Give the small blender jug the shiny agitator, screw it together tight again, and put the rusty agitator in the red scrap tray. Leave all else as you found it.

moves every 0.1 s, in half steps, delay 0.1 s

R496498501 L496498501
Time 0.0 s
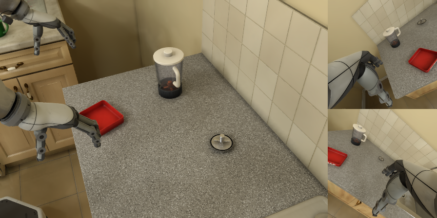C542 R439630370500600500592500540104t509490633i525612635m507613635r489613631e376637305 L401637489500600500408500460104t509510633i525388635m506387635r489387631e320617541

B502497500
B507490500
B514480500
R505502497 L505502497 B520471500
B526462500
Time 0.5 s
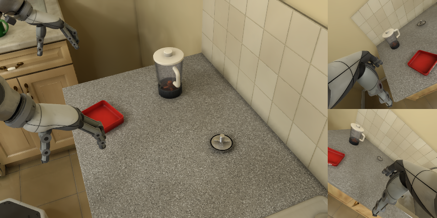C542 R444630367500600500592500540104t509490633i525612635m507613635r489613631e381637302 L406637485500600500408500460104t509510633i525388635m506387635r489387631e325617538

B531456500
B535451500
B537448500
B537446500
B536447500
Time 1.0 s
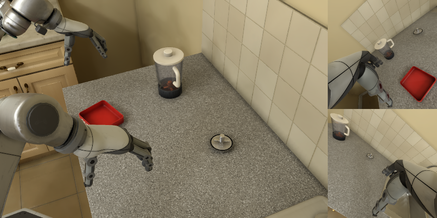C542 R472630350500600500592500540104t509490633i525612635m507613635r489613631e406637287 L434637469500600500408500460104t509510633i525388635m506387635r489387631e350618522

B535450500
B532455500
B527461500
B522469500
B516478500
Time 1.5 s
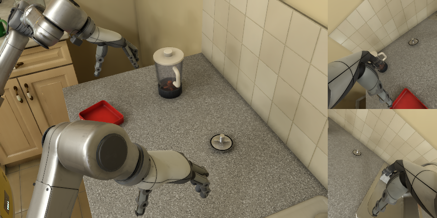C542 R496631335499600500592500540104t509490633i525612635m507613635r489613631e433637271 L458637454499600500408500460104t509510633i525388635m506387635r489387631e376617506

B509488500
hold
hold
hold
hold
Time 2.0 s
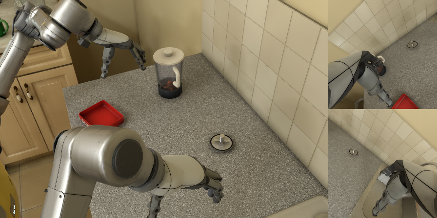C542 R501630332500600500592500540104t509490633i525612635m507613635r489613631e439636267 L463637451500600500408500460104t509510633i525388635m506387635r489387631e383617502

hold
hold
hold
hold
hold
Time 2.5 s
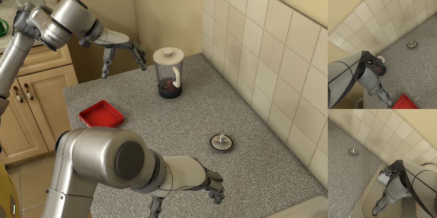C542 R502630332500600500592500540104t509490633i525612635m507613635r489613631e439637267 L464637450500600500408500460104t509510633i525388635m506387635r489387631e383617502

hold
Lt500501500i500499500
Lt499507498i500491496m500495498r500498499
Lt498517492i500482490m500490493r500491495
Lt497525485i500475483m500475483r500482488
Lt498521486i500476480m500475481r500475482
Lt499513490m500484487r500482485
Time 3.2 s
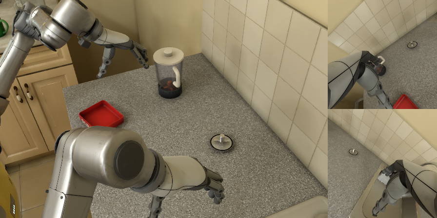C542 R502630332500600500592500540104t509490633i525612635m507613635r489613631e439637267 L464637450500600500408500460104t507526626i525372628m507376628r489378626e383617502

Lt500506494i500493491m500492492r500491492
Lr500495494
Lr500496496
hold
Rr500493501
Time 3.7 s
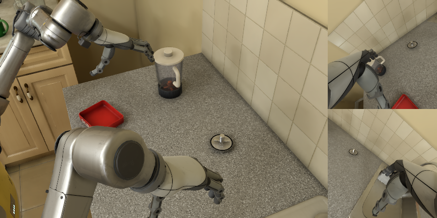C542 R502630332500600500592500540104t509490633i525612635m507613635r489613631e439637267 L464637450500600500408500460104t506539615i525358612m507357613r489358609e383617502

Rr499465497
Ri501500500r500435471
Rr500442448
Rr503469446
Rr501495471
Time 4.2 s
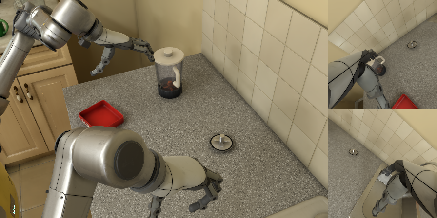C542 R502630332500600500592500540104t509490633i526612635m507613635r488550604e439637267 L464637450500600500408500460104t506539615i525358612m507357613r488357608e383617502

Rr501499492
Rr500500496
R495502507502500502500 L501498506500496500500t500498501i500503503m500504503r500503503
R496510521507498505500 L512500516502490500500t501494504i500507507m500507507r500507507
R497522542514494509500 L527502531504482499500t501493506i500510509m500510509r500510509
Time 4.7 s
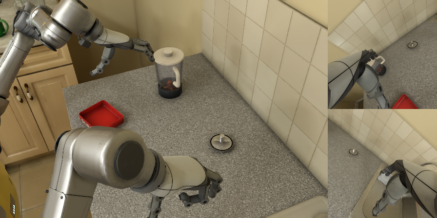C542 R502631332499600501592500540104t509490633i526612635m507613635r489544572e439637267 L464637450500600500409500459104t506539615i525358613m507358613r489357609e383617502

R496538566524490517500 L548502549504470499500i500505505m500505505r500505505
R496552583531486522500 L563504564504460499500t500496505i500505504m500505504r500505505
R496558593536484525500 L571506573502454500500t500497504i500501501m500501501
R495560597538484526500 L576506576502452500500t499494503i500504502m500502501r500503502e548504457
R493562600538486526500 L576506578502452500500t500501500i500501501m500501501e545492443
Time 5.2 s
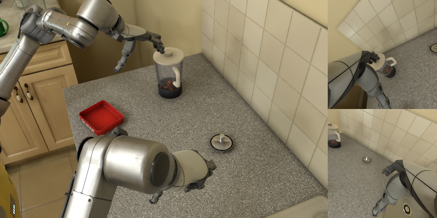C542 R501642351482596522587505549104t509490633i526612635m507613635r489544572e442640268 L478638464499600502425500434104t506530623i525368622m507367622r489367619e391619496

R493564600538486526500 L574502576502452498500t500498501i500502501e550496436
R493564600541484528500 L569500571503454495500t499492504i500505502m500504501e561512432
R493564602541484528500 L558502561503462497500t500501499i501500500m500501500
R495564599538486526500e545542529 L540504542502474498500t500503499i500498500
R488564595536488525500e543544529 L520500524502484498500i500497499
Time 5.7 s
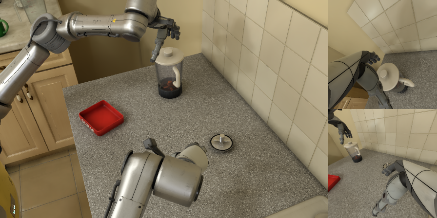C542 R499658379454575547577506564104t509490633i526612635m507613635r489544572e451648272 L497639483497600501458500409104t507525626i525372624m507371623r489369619e405620480

R477564585533488521500e538548526 L505498511m500499500
R468562570529490518500
R463560555524492517500
R463550539519494512500 L496498501
R473536524514496509500
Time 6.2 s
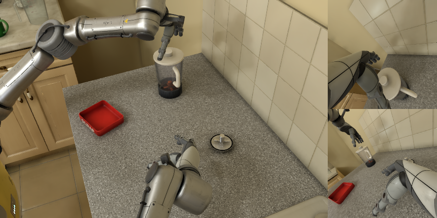C542 R492675400436549559568502573104t509490633i526612635m507613635r489544572e460660278 L500640487498600502465501406104t506530624i525369623m507369623r489369619e409621476

R481518514507496505500
R490506508502498502500
R495500503
hold
hold
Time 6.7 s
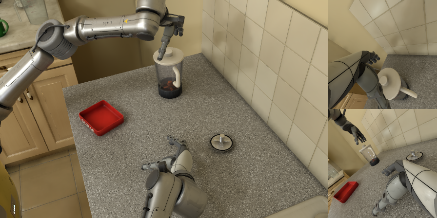C542 R488680404432542560566500575104t509490633i526612635m507613635r489544572e461665278 L500640487498600502465501406104t506530624i525369623m507369623r489369619e409621476

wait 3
R496496501 L494498501
hold
hold
R497498503
hold
Lt500499501i500501501m500501501r500501501
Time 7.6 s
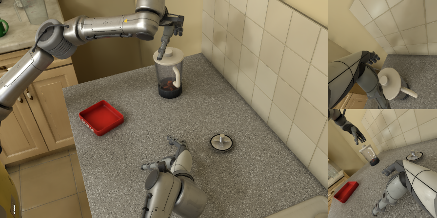C542 R488680404432542560566500575104t509490633i526612635m507613635r489544572e461664278 L500640487498600502465501406104t506530624i525369623m507369623r489369619e409621476

L492510500t501494502i500504504m500505504r500505504
L489524498i500505504
L492544500i500506504m500505504r500505504
L494558501500498500500t500497500i500507504m500505503r500505504
L496556499t501495502m500505504r500505504
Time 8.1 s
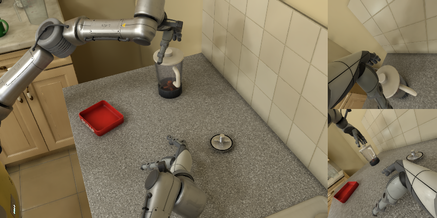C542 R488680404432542560566500575104t509490633i526612635m507613635r489544572e461664278 L499645486498600502465502406104t507523626i525374627m507374627r489373623e407623481

L496542501t501495502i500505503m500505503r500506504e501514516
L496520499t501496502i500504503m500505503r500506503
Lt500497502i500504503m500505503r500507503
L496500501t500497502i500499500m500505503r500506503
R498498500 Lt500496502m500505503r500505502
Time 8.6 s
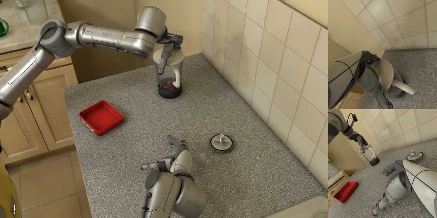C542 R488680404432542560566500575104t509490633i526612635m507613635r489544572e461664278 L499654486498600503466502406104t508518628i525380631m506381632r489381628e406625485

Lt501495503m500505502r500504501
Lm500505501r500504501
Lt500496502m500505500r500505501
Lt501494502m500499500r500506500
Lt500491502i500507502m500501500r500501500
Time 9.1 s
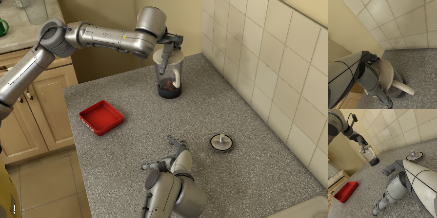C542 R488680404432542560566500575104t509490633i526612635m507613635r489544572e461664278 L499654486498600502466502406104t508513632i525379630m506388635r489390631e406625485

Lt500471504i499517505m500508501
Lt501453502i499527506m500516501r500499501
Lt501450499i499527505m500518501r500506502
Lt501450498i498529505m500523500r500512502
Lt500451498i498530506
L497494503t500451498r501511502
L496486501500502500500t500450498
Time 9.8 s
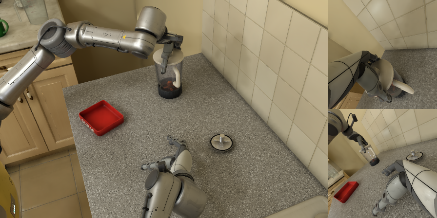C542 R488680404432542560566500575104t509490633i526612635m507613635r489544572e461664278 L499654486498600503466502406100t510503634i526386632m506388635r488390631e406625485

L491476488500512500500t500449498
L483466469500524500500t500449498
L469464443500546500500t500450498
L460472421500566500500t500450498i496530505
L453484408498578500500t499449498e455494547
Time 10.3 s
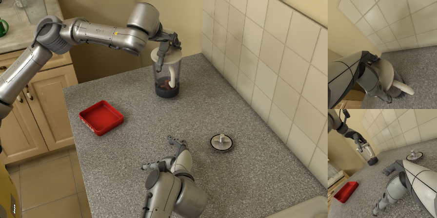C542 R488680404432542560566500575104t509490633i526612635m507613635r489544572e461664278 L496649479498600503448502415101t510504634i527385633m506389635r488390632e402622488

L450492402498586500500t499449498e459500546
L449494398498588500500t499449498e468510542
L449496398498588500500t499449498i497529505m501521500r502509501e479516533
L450496400498588500500t499449498e489518527
L450496402498590502500t499449498e500524520
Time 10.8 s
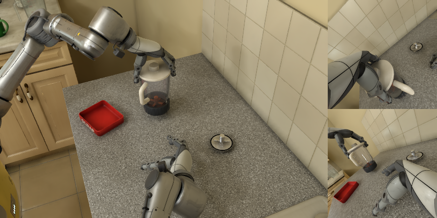C542 R488680404432542560566500575104t509490633i526612635m507613635r489544572e461665278 L484647453501600504403502476101t510504634i526386633m506389635r488391632e392623499

L450496402497590503500t498449498e511526512
L452496404496588501500t498449498e523528501
R491500506 L459496413498588500500t498449498i497528505e533532493
R483504514 L463496424498590500500t498449498e544536484
R471506527 L472498449498590502500t498449498e549542481
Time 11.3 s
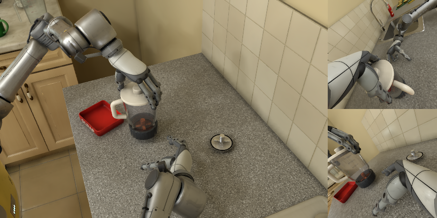C542 R487680404432542560566500575104t509490633i526612635m507613635r489544572e461664278 L472647427503600503417501556101t510504634i526386633m507389635r489391632e395629502

R461508537 L484498473498588502500t498449498r502510501e554544474
R454510541 L492504492498588502500t498449498i496528505e556548467
R454508541 L498508502498588502500t498449498e558546457
R459502536 L501514506498580502500t497449498e553542454
R463500528 L501518506498570502500t497449498e547528451
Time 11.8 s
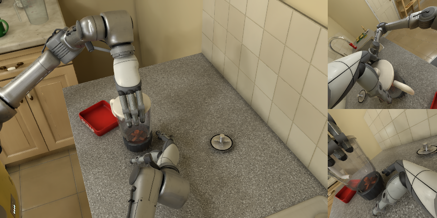C542 R478683413432542560566500575104t509490633i526612635m506613635r489544572e463662281 L469649420503600500485501599101t510504634i526386633m507389635r489391632e408639494

R474500520 L499520504498550502500t497449498
R484500512 L498518500500528500500t497449498
R491498506 L498514500500512500500t497449498
L497506503t497449498
Lt497449498
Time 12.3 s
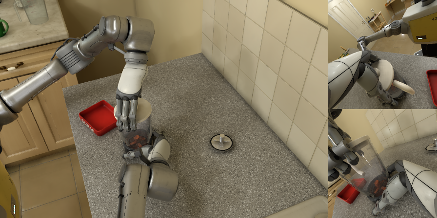C542 R472683418432542560566500575104t509490633i526612635m507613635r489544571e464659284 L469654420502600498525502597101t510505634i526385633m507389635r489391632e415645488

Rr500499500 L498500500t497449498
Lt496449498
Lt496449498
Rt500503501i500498501m500499500 Lt496449498i496527505
Rt501507501i500495501m500495500 Lt496449497
Lt496449497r502510501
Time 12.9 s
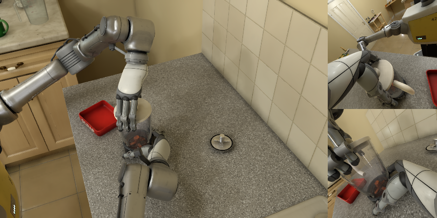C542 R472683418432542560566500575104t509491633i526611635m506612635r489543571e464659284 L469654421502600497525502597101t510505634i525385633m507389635r489391632e415645488

Ri500499500m500495500 Lt496450497m500521500
Rt500502499i500506498m500495500 Lt495451498m500522500r502511501
Rt501503500m500495500 Lt495451498
Rt500502500m500495500 Lt495450498
Rt500499500m500495500 Lt495450498i497527505
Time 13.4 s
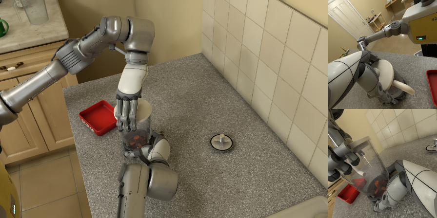C542 R472683418432542560566500575092t510498634i526608636m506604635r489543571e464659284 L469654420502600497525502597100t510504634i525385633m507390636r489391632e415645488

Rm500495500 Lt495450498m501521500
Rt501517501i500496501m500492500r500501499 Lt495450498
Rt502538499i499486503m500483499r500500497 Lt495450498
Rt504555492i499477503m500474496 Lt494450498
Rt504553492r500500497 Lt494450498
Rt504553491i498480502m500473496r500500497 L496500501502492500500t494450497
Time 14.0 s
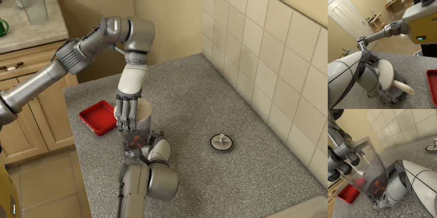C542 R473683418432543560566500575085t510500634i527604637m506600635r489543568e464659284 L469654420502600497525502597100t510504634i526385633m507390636r489392632e415645488

Rt504554491m500474496r500500497 L496500499502480500500t494450497
Rt504554491r500500497 L495500497502456500500t494450497
R497500503500502502500t504554491r500501497 L495500497502434500500t494451498
Rt504554491r500501497 L495500495502412498500t494451498
Rt504554491r500501497 L496500493502398498500t494450498i496526505m499522500e437452549
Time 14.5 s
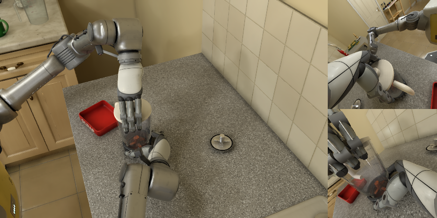C542 R473683418432542560566500575085t510500634i527603637m507600636r489544564e464660284 L469654420502600499487501599100t510504634i526386633m508390635r490391632e411644494

Rt504554491r500501498 L496502493502390500500t494450498
Rt504554491 L498502490500388500500t494450497
Rt504554491r500502499 L500502492500388500500t494450497r502511502
Rt504554491 L503502493502388500500t494450498
Rt504554491 L505502493502388500500t493451498
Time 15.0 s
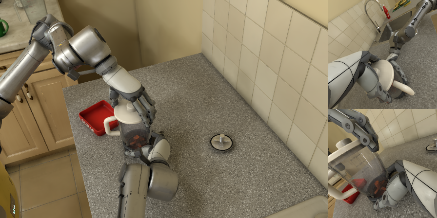C542 R472683418432542560566500575085t510500634i527603637m506600636r489546561e464660284 L469654417502600501409501541099t510503634i526386633m507390636r489391632e396628500

Rt504554491 L505502493502388502500t493451497
Rt504554491 L507502496502392502500t493450497e517438400
Rt504554491 L507502496502398502500t493451497m501522500e519448398
Rt504554491i496481502 L504502499502420502500t493451497i496525505r503511501e520466414
Rt504554491 L502502500502448502500t493451497
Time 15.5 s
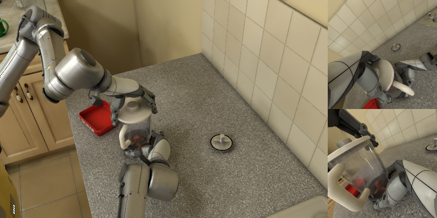C542 R472683418432542560566500575085t510500634i527603637m506600636r489547560e464660284 L471654416501600503415502447099t510503634i526386633m507390636r489391632e398611478

Rt504554491 L498502500500472502500t493451497
Rt504554491 L498502500t493451497
Rt504554491 Lt492451497
Rt504554491 Lt492451497
Rt503544495i497485502m501479497 Lt492451497
Rt501517501i499495501m500492500 L498498500t492451497
R498502500t500499500i500501500m500501500 L498492500t492451497
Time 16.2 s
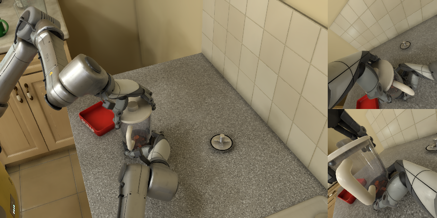C542 R472683418432542560566500575085t510500634i526603637m506600636r489547560e464659284 L472654417500600504426503433100t510503634i526385633m507390636r489391632e400608471

R503502495 L498488498t492451497
R510502488m500501500 L496486499t492451497
R517500482t500501500i500499500m500501500 L494486501498506500500t492451497i496525505
R520498479t500499500m500503500 L494490501500516500500t492451497r503512502
R517498484 L494494501500540500500t491451497
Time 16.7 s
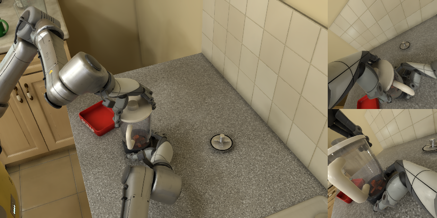C542 R475683415432542560567500575089t510498634i526604637m506601636r489547560e463661283 L472652416500600503425502434099t510503634i526385633m507390636r490391632e399608471

R514498487t499496500i500504499m500505500r500499503 L492496502498568502500t491451497
Ri499506498m500506499r500497507 L489498505498592502500t491451497r503511501e485542589
Ri499507498m500505500r500497507 L487498507498606500500t491451497e484556596
Rt500499500i499505499r500498507 L487496507498612498500t491451497e491568590
R498498500 L490496508498614498500t491451497
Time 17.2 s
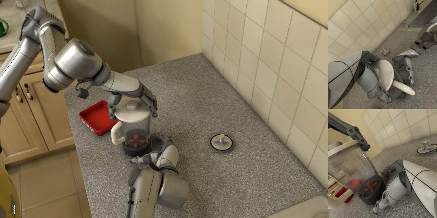C542 R478683412432542561567500574099t509494634i526608636m506608635r489544566e463663281 L470652416500600503400500495099t510503634i526385633m508390636r490391632e396616489

Rr500500503 L492494510498612500500t491451497
Ri500499500 L494494511498612500500t491451497i496524505
Ri500498500 L496496511498612500500t491451497
L498496511498612500500t491451497m500522500
R493498504 L500496508498610500500t491451497
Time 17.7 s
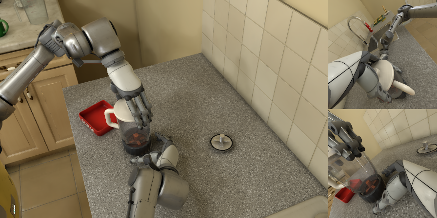C542 R478683412432542561567500574100t509493634i525610635m506609636r489543571e463663281 L469652419503600501447501585100t510503634i526385633m508390636r490391632e401636500

R488498509 L499496506498604500500t491451497
R481498516 L499498504500580500500t491451497i497524505e551516436
R476496520e508486517 L498498502500554502500t490451497
R481496514 L497496503500530502500t490451497
Lt490451497
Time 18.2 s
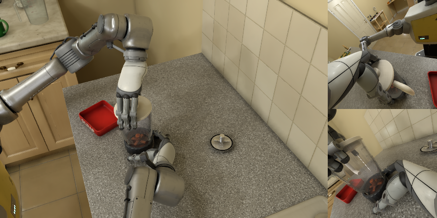C542 R475683415432542560566500575100t509493634i525609635m506609636r489543571e463661282 L470652421503600498524502597099t510503634i526385633m507390636r490391632e415644487

Lt490451497
R496498501 Lt490451497
Lt490451497
R495498503t500503500i500497500m501498500 L496498501t490451497
R486498511t501505500i500494500m501496500 L496506501502500498500t490451497
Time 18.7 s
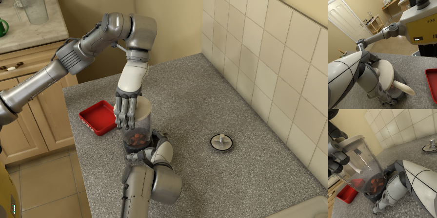C542 R475683416432542561567500575100t509493634i525609635m506609636r489543571e463660283 L470652421502600498529502596099t510503634i526385633m507390636r490391632e416644485

R481498514m500496500 L496512499502494498500t490451497
R488498511t501504500i500495500m500496500 L494506499500480500500t490451497i496523505
Rt501505500i500501500m500496500 L494502499500462500500t490451497
Rt501505500m500496500 L495502497502436500500t490451497r502512502e462488549
Rt500500501i500502500m500495500 L495502495502412500500t490451497
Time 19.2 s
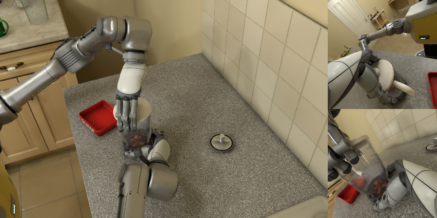C542 R472683418432542560567500575088t510499634i525603635m507604636r489543571e464659284 L469654420503600498515501599100t510503634i526385633m508390636r490391632e414645490

R496498501t500514501i500491501m500494500 L494502493500400498500t490451497
Rt502534499i499481501m500485499r500500497 L496502493500394498500t490451497e439448538
Rt504552492i499473500m499476497 L496500491502392500500t490451497r503511502e446434514
Rt504553491i499474500m499474497r500500497 L498500490502392500500t490451497e459430490
Rt504552490i498473499m499474496r500500497 L500502492502392498500t489451497e475430469
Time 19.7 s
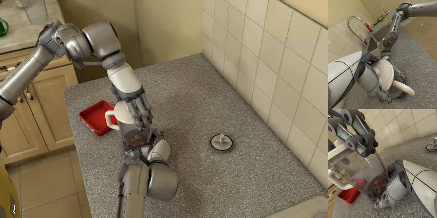C542 R472683418432542560567500575084t511502634i526602636m507602635r489543569e464659284 L469653418503600501430501572100t510503634i526385633m507390636r490391632e399632501

Rt504552490m499473496r500500497 L503502493500392500500t489452497e490430447
Rt504552490r500500497 L505500493500392500500t489452497
Rt504552490r500501497 L505500495502394502500t489452497
Rt504552490r500501497 L505500497502398502500t489452497
Rt504552491r500501497 L506500499500410502500t489452497m500523500e518458406
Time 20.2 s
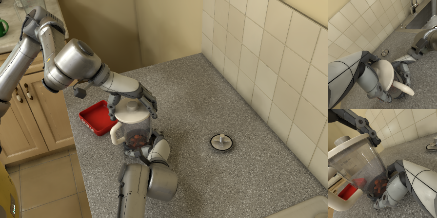C542 R472683418432542560566501575083t511502634i525601635m507602635r489544564e464659284 L470653417502600503402502480100t510503634i526384633m507389636r490391632e396614486

Rt503552491r500501498 L502500500500434502500t489452497
Rt503552491m500474497r500501498 L498500500500458502500t489452497
Rt503553491r500501499 L498500500500478502500t489452497
Rt503553491r500502499 Lt489452497
Rt503553491i499474500 Lt489452497m501523500
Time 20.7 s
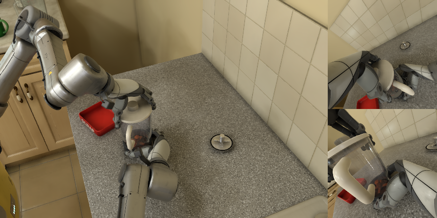C542 R472683418432542560566501575083t511502634i525601635m507602635r489545561e464659284 L472653416501600504426503433100t510503634i526384633m507389636r490391632e399607470

Rt503553491 Lt489452497
Rt501536497i499483501m500483499 L496498501t489452497
R498498500t500508500i500496500m500496500r500499500 L496494501t489452497
R502498498t500499500i499500500m500501500 L496490501t488452497
R507498494i500501500 L496486499t488452497
R512498487t500500501i500501500m500501500 L496484499498502500500t488452497
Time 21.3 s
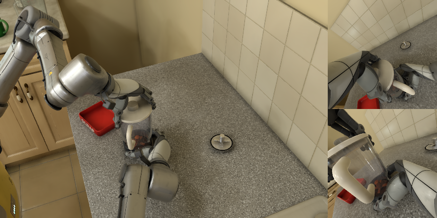C542 R473683417432542560567501575088t510498633i525602635m507603635r489546560e464659284 L472653416500600505426503433100t510503634i526384633m508389636r490391632e399607469

R517498482i500502500m500502500 L496488501498508500500t488452497
R520498481t500499500i500504500m500504500 L494494501498522502500t488452497
R517498484t499494499i500507500m500507500r500499504 L492496502498550502500t488452497
R510498490t499494499i500505500m500505500r500499506 L490496502498576502500t488452497
Rr500499507 L487496507498596500500t488451497i497523505e485548593
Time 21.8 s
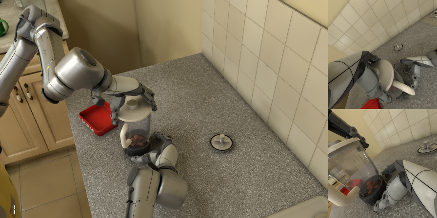C542 R478683412432542561567500574097t510495634i525609635m507608636r489545562e463662281 L471651416500600504411502455100t510503634i526385633m508390636r490391632e398609475

R498498500r500499506 L487496507500608500500t488451497e486558595
Rr500499505 L489496506500612500500t488451497e496568585
L491496506498614500500t488451497e507574568
L492496510498614500500t488451497
L494494511498612500500t488451497
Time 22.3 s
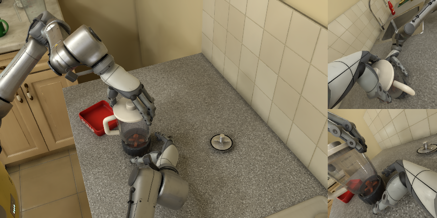C542 R478683412432542561567500574101t509493633i525609635m507609636r489544571e463663281 L469652417503600503414501552100t510503634i526385633m508390636r490391632e396624497

L496494511498612502500t488451497m499523500
R497498503 L498496511500612502500t488451497
R491498506 L500498508500610502500t488451497
R486498511 L501496506498598502500t488451497m500523500
R479498517 L499496504498572502500t488451497
